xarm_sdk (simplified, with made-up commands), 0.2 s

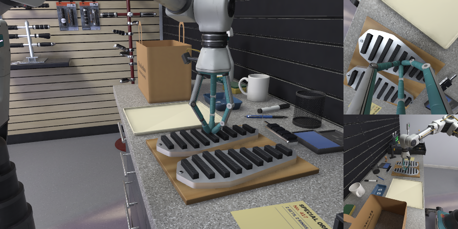R 627 -177 49, 0 0 -100, 98 20 0, 4, tips 0 -8 201, 8 5 202, -6 5 201. Base. Camera 433 -833 323, 13 94 -33, 99 -14 -1
arm.set_servo_cartesian([626.7, -177.0, 48.9, -179.9, -0.3, 101.6])
arm.set_gripper_position(18)
arm.move_thumb(0.0, -7.7, 200.8)
arm.move_index(7.8, 5.0, 201.6)
arm.move_middle(-6.2, 5.0, 201.4)
base.move(0.0, 0.0, 0.0)

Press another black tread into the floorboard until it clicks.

arm.set_servo_cartesian([644.9, -172.9, 58.7, -179.9, -0.4, 101.7])
arm.set_gripper_position(32)
arm.move_thumb(0.0, -8.5, 198.9)
arm.move_index(8.7, 4.8, 198.6)
arm.move_middle(-8.4, 4.9, 198.5)
